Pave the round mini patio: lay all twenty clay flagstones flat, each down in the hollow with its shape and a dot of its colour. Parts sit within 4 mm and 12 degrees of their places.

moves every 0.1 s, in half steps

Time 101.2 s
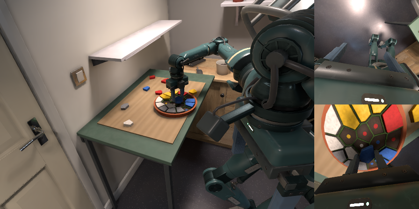C534 R518643471500600500589500546045e579588511 L531574297501600500495500600110e579554250

R536502555501532498500
R523502536500522500500
R515502522500512500500
R509500512502506501500
R502500505
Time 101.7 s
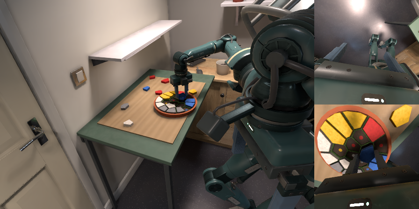C534 R523643478500600501594499533045e590585510 L531574297501600500495500600110e579554250

hold
R500500500
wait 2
R500510500
R500520500
R500524500
R500522500
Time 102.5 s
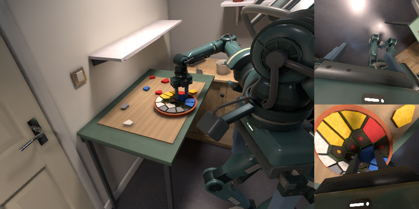C534 R523646478500600501594499533045e590585510 L531574297500600500495500600110e579554250

R500516500
R500510500
R500504500
R500502500498500499510
R500502500498500499505
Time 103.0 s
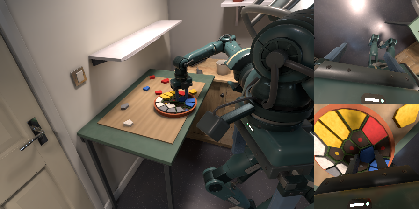C534 R523649478500600500594499533046e590585510 L531574297500600500495500600110e579554250

hold
hold
hold
hold
R500482500
R497466501500498500500
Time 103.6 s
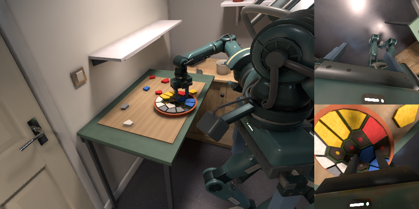C534 R523647478501600500594499533050e590585510 L531574297501600500495500600110e579554250

R486468514500488500500
R470482530500476500500
R451492548500460500500
R437498563500448500500
R430502573500442500500
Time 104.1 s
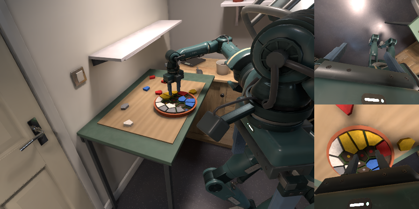C534 R513643488501600500582499557050e584586511 L531574297500600500495500600110e579554250

R426502578502438501500
R424504577502438501500
R427504574502440501500
R440506562502448501500
R453506549501460503500
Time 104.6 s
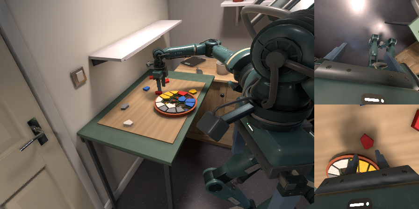C534 R494644508502600500539499592050e570590509 L531574297500600500495500600110e579554250

R469504534501474503500e472500494
R480502521500484500500e482496498
R490500509500492500500
R494502504502496501500
hold
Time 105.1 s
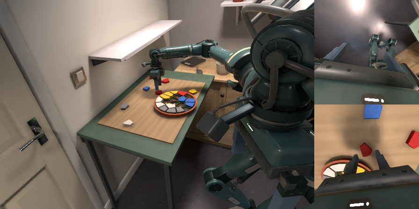C534 R490645512501600501529499596050e565590508 L531574297501600500495500600110e579554250

R500500500
hold
hold
hold
R500516500
R500532500
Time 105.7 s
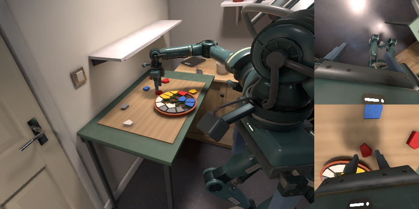C534 R490647512501600501529499596050e565590508 L531574297500600500495500600110e579554250

R502536501
R500528500
R500520500
R500512500500500500493
R500508500
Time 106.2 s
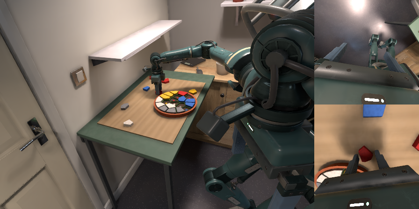C534 R491653512501600501529499596044e565591508 L531574297500600500495500600110e579554250

hold
R500502500500500500493
hold
R500500500500500500493
hold
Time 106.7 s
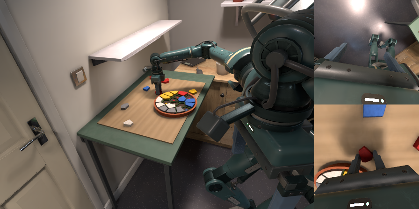C534 R490653512501600501529499596037e565591508 L531574297500600500495500600110e579554250

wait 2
R500486500
R500472500500498500500
R504462495500486500500
R508460488500472500500
R513462481500454500500
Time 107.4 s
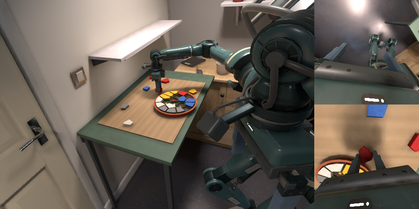C534 R491648511501600501522499597037e566590509 L531574297501600500495500600110e579554250

R515468476500440500500
R518482473498430499500
R519494471498426499500
R519500471500426500500
R519500471499426502500
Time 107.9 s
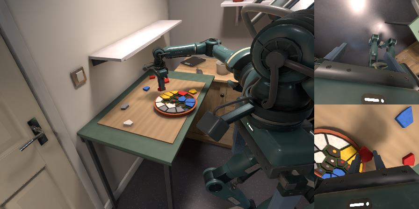C534 R496642504501600501459499591037e570589509 L531574297501600500495500600110e579554250

R521500471500426500500
R521502471500426500500
R519500471500424500500
R519500471498424499500
R519500471498426499500
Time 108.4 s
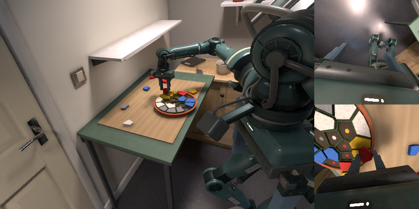C534 R501642496500600501411500545037e575588510 L531574297501600500495500600110e579554250

R519502471500426500500
R519502471500424500500
R521502471500426500500
R521500471501426498500
R521500471501426498500
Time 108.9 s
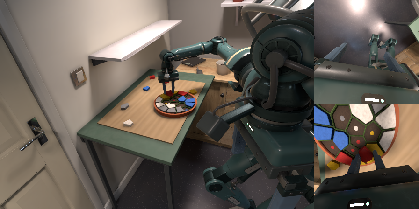C534 R506643488500600500402500479037e578587510 L531574297501600500495500600110e579554250

R519502471500426500500e508504501
R518502473500430500500e508504501
R514502477500442500500e504502499
R510500482500454500500e504498501
R508502488500470500500e501500503
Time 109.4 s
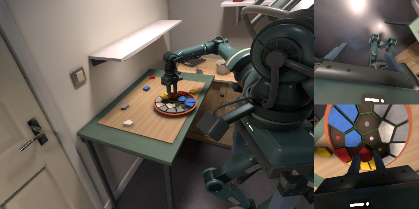C534 R510643482500600501429501430037e579587511 L531574297500600500495500600110e579554250

R505500493500482500500e501500503
R503500497500490500500e499500502
Re499500502
hold
hold
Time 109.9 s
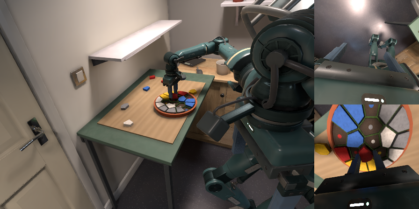C534 R511643481500600501436501423037e580587511 L531574297500600500495500600110e579554250

R500510500500498500500
R500520500
R500524500
R500522500
R500516500
